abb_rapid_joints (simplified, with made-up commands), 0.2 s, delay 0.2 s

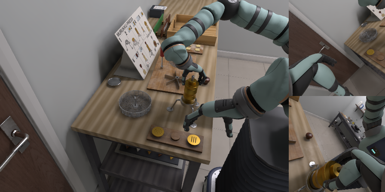R joints 113 35 -101 79 -92 130 -12, 441 -86 185, 0 -1 -100, -91 -42 1, 53, tips 15 6 105, 18 71 106, 3 72 105. L joints 102 104 -61 139 120 -94 92, 381 260 319, 0 0 -100, -100 0 0, 81, tips 13 10 103, 18 -89 104, 3 -90 105. Torso joints 233. Base. Camera 440 589 709, 22 -70 -68, -96 -28 -2
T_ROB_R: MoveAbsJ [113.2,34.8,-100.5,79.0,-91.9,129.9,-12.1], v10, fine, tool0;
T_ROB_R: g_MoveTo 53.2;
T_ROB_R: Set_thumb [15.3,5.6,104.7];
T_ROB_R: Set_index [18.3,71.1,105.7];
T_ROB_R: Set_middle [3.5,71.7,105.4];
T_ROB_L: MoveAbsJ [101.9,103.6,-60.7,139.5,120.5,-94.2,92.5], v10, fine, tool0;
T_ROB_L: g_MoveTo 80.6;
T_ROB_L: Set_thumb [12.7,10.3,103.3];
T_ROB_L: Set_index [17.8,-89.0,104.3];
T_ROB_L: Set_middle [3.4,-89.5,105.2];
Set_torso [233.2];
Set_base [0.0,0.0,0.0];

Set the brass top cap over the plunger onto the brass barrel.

T_ROB_R: MoveAbsJ [99.3,47.0,-83.4,85.0,-78.1,108.1,45.7], v400, fine, tool0;
T_ROB_R: g_MoveTo 38.5;
T_ROB_R: Set_thumb [11.3,23.8,102.7];
T_ROB_R: Set_index [16.9,60.6,104.5];
T_ROB_R: Set_middle [3.5,64.6,104.4];
T_ROB_L: MoveAbsJ [101.8,103.7,-60.7,139.4,120.4,-94.0,92.3], v10, fine, tool0;
Set_base [-0.1,0.0,0.0];
